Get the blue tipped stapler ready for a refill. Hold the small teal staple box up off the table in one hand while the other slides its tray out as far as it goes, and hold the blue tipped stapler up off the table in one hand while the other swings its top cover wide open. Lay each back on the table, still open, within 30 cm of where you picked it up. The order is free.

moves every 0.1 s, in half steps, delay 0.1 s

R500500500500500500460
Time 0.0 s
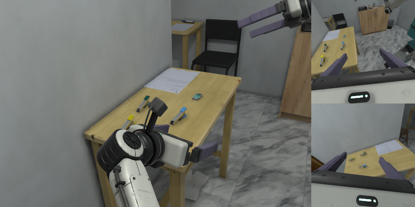C530 R576556474418542538555544571128e670592451 L520598378550545574583500444128e517589263

R497506506497502500460
R492514517492504500460
R486526533483508501460
R480540549475512501460
R475548561470516503477
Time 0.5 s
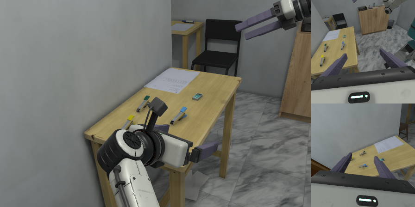C530 R573560479419545537558551564076e670592451 L520598378550545574583500444128e517589263

R472550564469516502500
R469554561467516500500
R466562555469518499500
R463572547470518494500
R457580539471516490500
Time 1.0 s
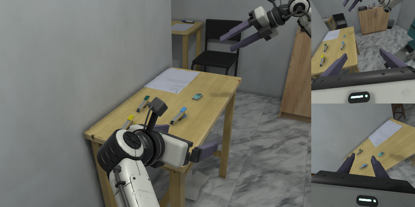C530 R564577495425557534567566536063e668589454 L520598378550545574583500444128e517589263

R452584535473516489500
R453586533474516490500
R455588526477516487500e441498520
R453590519479516481500e421516515
R451590512482516478500e408522509
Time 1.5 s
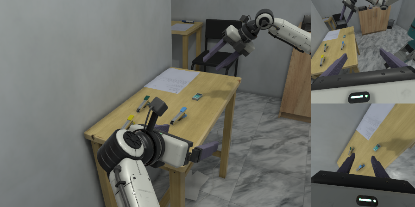C530 R551601504439574528578561508063e659582461 L520598378550545574583500444128e517589263

R454588506485516475500e402524500
R459578506490516472500
R465562506494514471500
R474544508500516470500
R479528511505516467500
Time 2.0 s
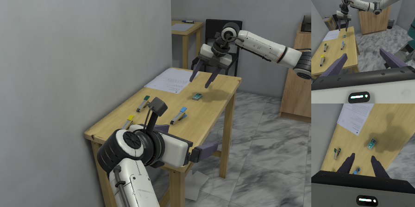C530 R540622507465590526592539490063e632586461 L520598378550545574583500444128e517588263

R488520522510516468500
R497520536513516471500
R508528548517514472500e444470493
R517534556521514473500e456468495
R520540553523514475500e456476489
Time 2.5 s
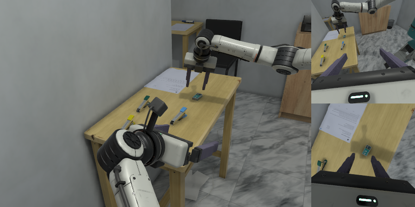C530 R540630516497592540597513478063e611580459 L520598378550545574583500444128e517588263

R516546539523514478500e451484483
R513542525519512482500e452492478
R508530515514508488500e462496479
R505516510510504492500
hold
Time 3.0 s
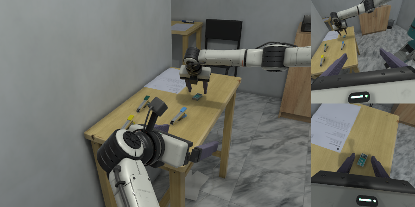C530 R544640525518583553595500468063e598575453 L520598378550545574583500444128e517589263

hold
hold
R499504499500500500497
R499510499
R500514500
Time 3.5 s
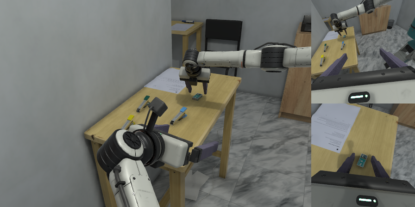C530 R544641525518582554595500468063e597575453 L520598378550545574583500444128e517589263

R500518500e494496497
R500518500e491494498
R499516501499500501497e493498496
R500514500e494500500
R500508500500500500497
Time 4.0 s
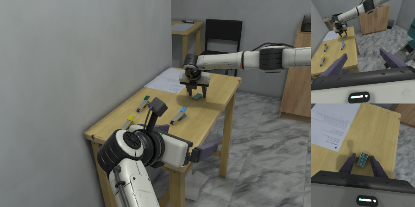C530 R544645525518582554595500468057e595575451 L520598378550545574583500444128e517588263

hold
R499500499500500500497
R500500500
R500500500500500500497
hold
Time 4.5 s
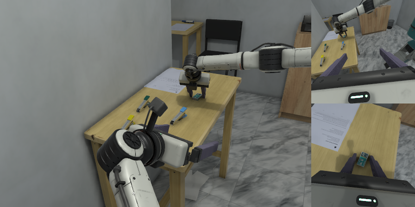C530 R544646525518582554595500468048e595575451 L520598378550545574583500444128e517589263

R500500500500500500497
hold
R500500500500500500497
hold
R500500500500500500497
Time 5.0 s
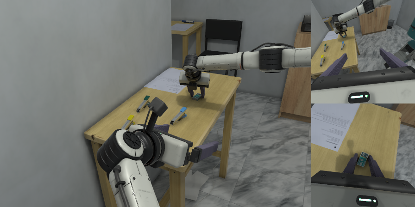C530 R544646525518582554595500468042e595575451 L520598378550545574583500444128e517589263

hold
R500500500500500500497
hold
R500500500500500500497
hold
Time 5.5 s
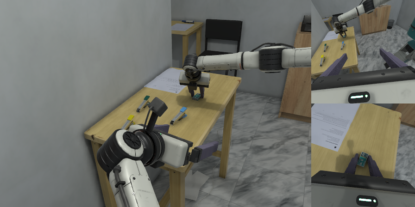C530 R544646525518582554595500468033e595575451 L520598378550545574583500444128e517589263

R500500500500500500497
hold
R500500500500500500497
hold
R500500500500500500497
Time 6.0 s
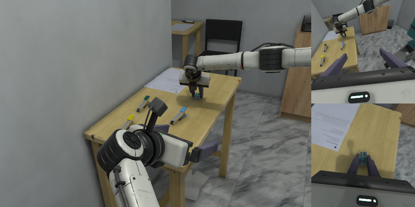C530 R543646525518582554595500468028e595575451 L520598378550545574583500444128e517589263

hold
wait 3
R500494500 L487500505502498504460
R499486499500496500500 L472502510503494511460
R494472495500488500500 L453502516505490521460
R494458489500480500500 L436502520507486528500
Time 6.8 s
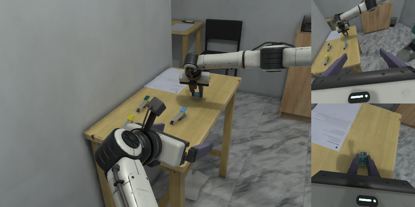C530 R543644524517582555596500471028e596575452 L515599380545547576584506447117e517588264

R491450483500472500500 L426502525510484531460
R487450475500466500500 L423502525511484532460
R483458463499464499500 L423500525510484533460
R479468454499464499500 L422500524510484533460
R476478449500464500500 L423500525509484532470
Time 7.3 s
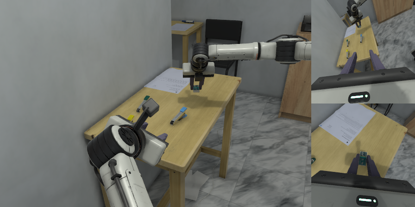C530 R539631517500582557600500500028e612572462 L494599386518549585584537461048e516588265

R475484442500464500500 L422500526509482532500
R474486439499462499500 L422498524510482533500
R476486440499462499500 L423500522510484533500
R476484440497464500500 L426498522510484533500
R474484439497464500500 L429496519509484532500e499502510
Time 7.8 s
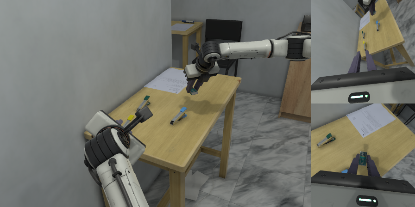C530 R533626500480582554593499536028e621571465 L473599393490543590573565477019e516589269

R474484439500464500500 L437490510504486534500e497498506
R476484437500464500500 L442482504502488537500
R476484437500464500500 L449480502502488537500
R476484437500464500500 L452478500500488535500
R476484437497464500500e507488504 L452478497500488535500
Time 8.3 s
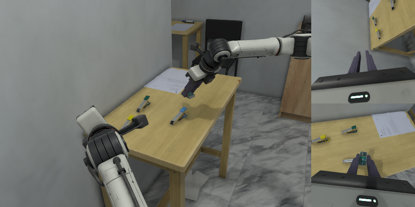C530 R526622483463582544575499566028e625570466 L456595395467532589549586487019e516590272

R477484436497464500500 L452476497500490535500
R477484436500464500500 L453476498499490537500
R477484436500464500500 L453474498499488537500
R477484436500462500500 L453476498500488535500
R477484436500462500500 L453478498500490535500
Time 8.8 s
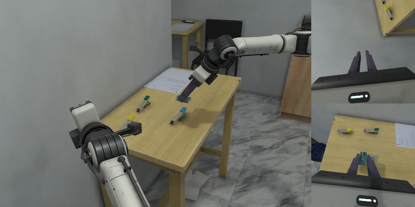C530 R520617465450582528548499588028e626568467 L443588394449518584517598489019e516591275

R478484434497464500500 L456476498499490537500
R478484434497464500500 L459474498497490536500
R480482436500464500500 L469476502497490536500
R480484436500464500500 L479478502496492537500
R481484437500464500500 L492480503493494534500
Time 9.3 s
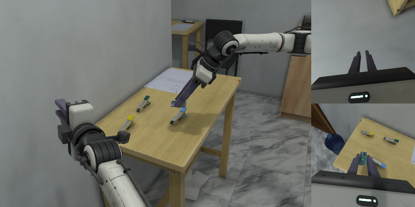C530 R514612447444582508514500599028e623567466 L432581394439500579483598487019e517594281

R482486443500468500500 L497480506492494536500
R488488457500476500500e486492498 L500480506492494536500
R493492472499484501500e493494499 L502480507492494536500
R496496486499492501500e497494500 L503480508492496536500
Re500498500 L502480507492496536500
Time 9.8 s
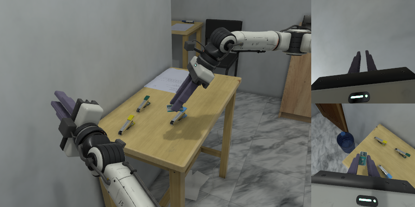C530 R511609434443582495490500600028e618566465 L432575396438485577452585478019e521599286

L503478506492494536500
R500500500 L503480506490494534500
L503480508490496534500
L503480508492496536500
L512486511492496536500
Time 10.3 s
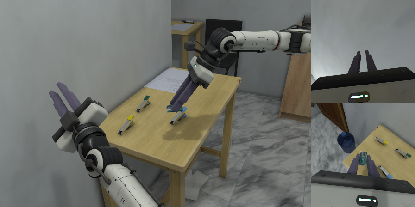C530 R510609434443582495490500600028e618566465 L433569398442471576427561468019e522601291

L519494515489498536500
L528502520488500535500
L534508522488502535500
L538512526488504535500
L540514528488504535500
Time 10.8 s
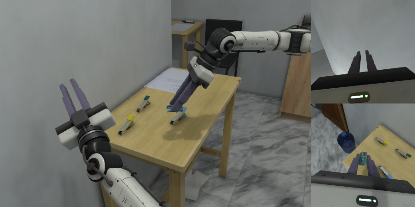C530 R511609434443582495490500600028e618566465 L440569403454462580412528463019e523602296

L541514526488504535500
L541514526488504535500
L541514526486504533500
L541514526486504533500
L541514526488504535500
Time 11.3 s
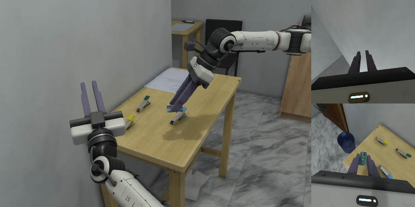C530 R510609434443582495490500600028e618566465 L451573411470460587407493465019e524602298

L541518526486504536500
L542524525486506533500
L549532523486508533500
L555542520486512533500
L559550518486516530500
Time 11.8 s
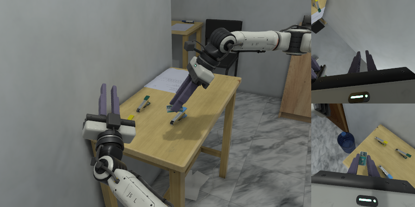C530 R511609434443582495490500600028e618566465 L464580418488465593413458473019e523600301

L560556520487518529500
L562558518486518530500
L562558515486516530500
L562558515486516530500
L560560517486518530500
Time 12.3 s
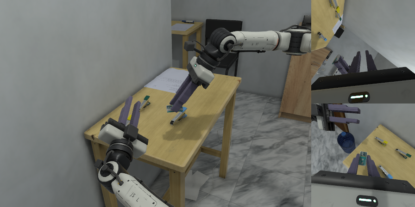C530 R511609434443582495490500600028e618566465 L481596423512478597427432493019e523599303

L559558516486518530500
L559556516484516529500
L554552514486514528500
L540540509490512520500
L524528506494508513500
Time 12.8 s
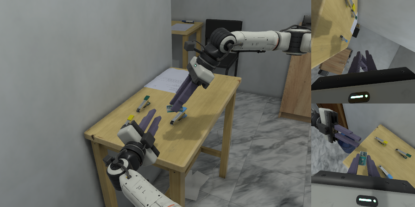C530 R511609434443582495490500600028e618566465 L497612427530496595449415513019e523598306

L513514504496504507500
hold
hold
hold
L503500506
L506500514
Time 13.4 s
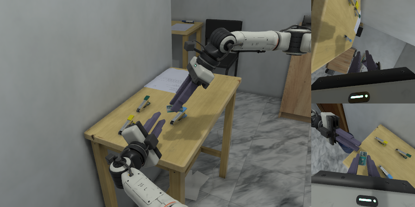C530 R510609434443582495490500600028e618566465 L499614428533500594453413517019e523597307

L511498526
L514498532
L517500529
L519500520
L520500510
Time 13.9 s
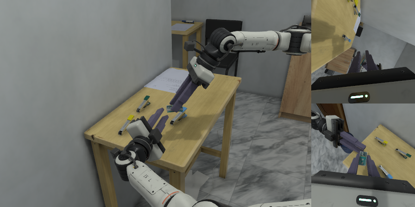C530 R511609434443582495490500600028e618566465 L502614434533500594453413517019e525596313

L520500505
R499500499500498500500 L521500503
L517500502
hold
L507498498501504501500
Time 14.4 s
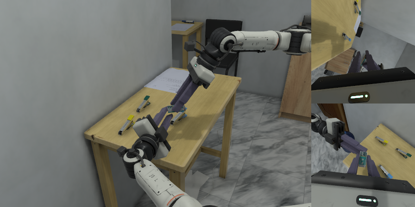C530 R511610434444583494490500599028e618565465 L506614436532500595452414516020e525599311

L497498494
L488498486500502503500
L486498471502496507500
L487500458502490513500
L498502458504484520500
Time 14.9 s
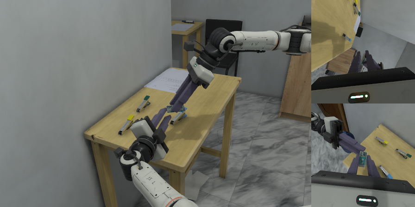C530 R511609434443582494489500599028e618566465 L504614432531501595455412515019e524599307

L512498463504480525500e513538417
L529494477503478527500
L541492494504478528500
L548490503504478528500
L550488507504478528500
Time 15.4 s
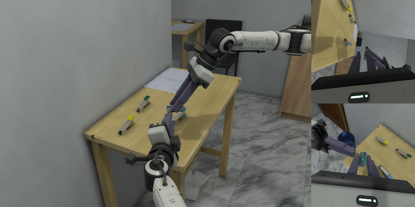C530 R511609434443582494489500599028e618566465 L509613425512503599475403506019e527607288

L549486509506478527500
L546486509505480524500
L533490505504486517500
L520494502501490511500
L510498501500494506500
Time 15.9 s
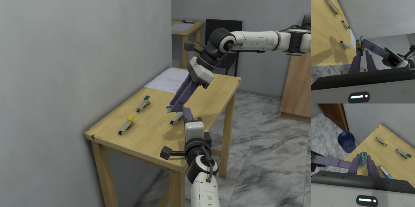C530 R511609434443582494489500599028e618566465 L522610427493500600497400500019e523602285

hold
hold
hold
L499500507
L499500516
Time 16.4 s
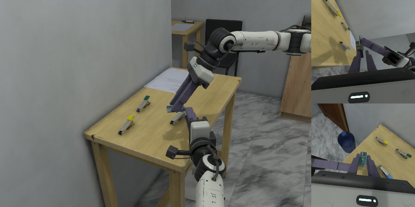C530 R511609434443582494489500599028e618566465 L523610427490500600500400500019e522601285

L498500526
L497500533
L497500536
L496500534
L498500526
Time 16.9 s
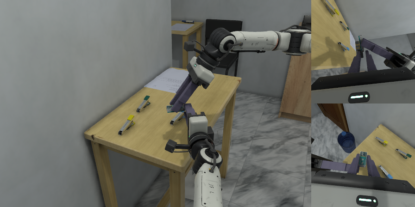C530 R511609434443582494490500599028e618566465 L522610434490500600500400500019e523601293

L498500517
hold
hold
L500500500500500500497
hold
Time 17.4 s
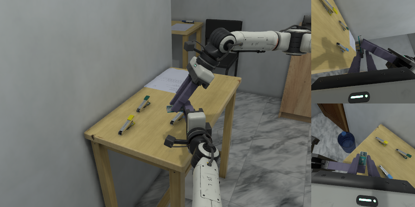C530 R511609434443582494489500599028e618566465 L522610438490500600500400500019e523602297

hold
hold
L500500500500500500497
hold
L500500500500500500497
hold
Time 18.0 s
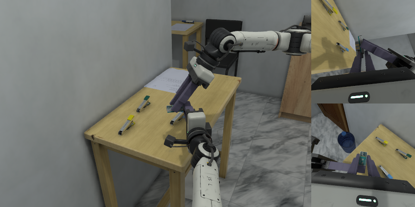C530 R511609434443582494489500599028e618566465 L522610438490500600500400500013e523602297

L500500500500500500497
hold
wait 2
L506500500
L513500501
L523500502
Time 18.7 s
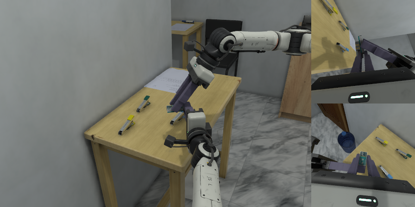C530 R511609434443582494489500599028e618566465 L522610438490500600500400500010e523602297

L533498503
L534498504
L527500503
L527500503
L521500500e499496507
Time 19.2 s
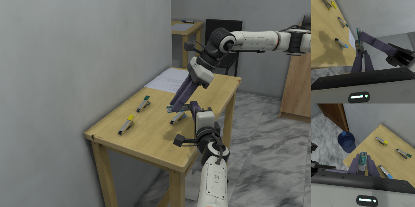C530 R511609434443582494490500599028e618566465 L529610439490500599500400500010e523601298

L516500501e497494506
L510500501
L508500500500500500500
L508500500500500500512
hold
